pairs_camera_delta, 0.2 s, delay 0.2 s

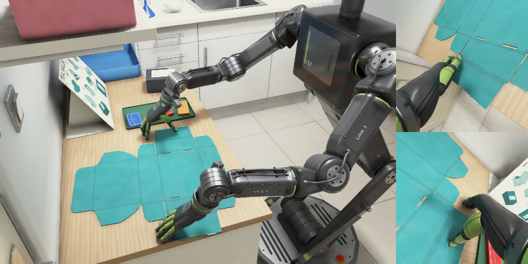R -148 5 1313, 15 78 61, -97 24 -8, 96, tips 15 -12 123, 21 106 124, 3 104 125, -13 107 122, -28 104 102. L -6 284 937, 25 82 52, 94 -7 -34, 31, tips 56 -104 74, 27 -143 97, 4 -156 99, -18 -145 97, -39 -122 87. Base. Camera 1589, -3 -81 -59

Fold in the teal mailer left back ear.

R: position x=+19 y=+3 z=+8 rotation rx=+0.5 ry=+1.3 rz=-1.9 thumb thumb_x=+0 thumb_y=+0 thumb_z=+0 index index_x=+0 index_y=+0 index_z=+0 middle middle_x=+1 middle_y=+7 middle_z=+2 ring ring_x=+0 ring_y=+0 ring_z=+0 little little_x=+0 little_y=+0 little_z=+0 | L: position x=+18 y=+0 z=+5 rotation rx=-0.1 ry=+1.0 rz=-1.5 grip=-3 thumb thumb_x=+0 thumb_y=+0 thumb_z=+0 index index_x=+0 index_y=+0 index_z=+0 middle middle_x=+0 middle_y=+5 middle_z=+6 ring ring_x=+0 ring_y=+0 ring_z=+1 little little_x=+0 little_y=-2 little_z=-3 | base forward=+0 left=+0 turn_left=+0.0
